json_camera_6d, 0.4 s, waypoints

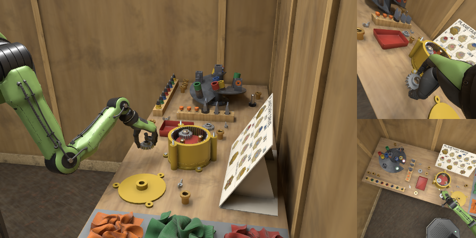R -130 102 1417, 0 88 48, 95 -14 27, 31, tips 15 15 124, 14 78 125, 6 44 67, -10 42 59. Base. Camera 782, -2 -90 -44
{"arm": {"position": [-0.130, 0.102, 1.417], "rotation": [-0.305, -0.458, 0.835, 0.952, -0.143, 0.269], "gripper": 0.031, "thumb": [0.015, 0.015, 0.124], "index": [0.014, 0.078, 0.125], "middle": [0.006, 0.044, 0.067], "ring": [-0.010, 0.042, 0.059]}, "base": [0.000, 0.000, 0.000]}

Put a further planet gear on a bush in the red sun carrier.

{"arm": {"position": [-0.096, 0.040, 1.353], "rotation": [-0.074, -0.447, 0.891, 0.997, -0.041, 0.062], "gripper": 0.017, "thumb": [0.016, 0.039, 0.119], "index": [0.017, 0.053, 0.120], "middle": [0.006, 0.044, 0.064], "ring": [-0.010, 0.043, 0.056]}, "base": [0.000, 0.000, 0.000]}
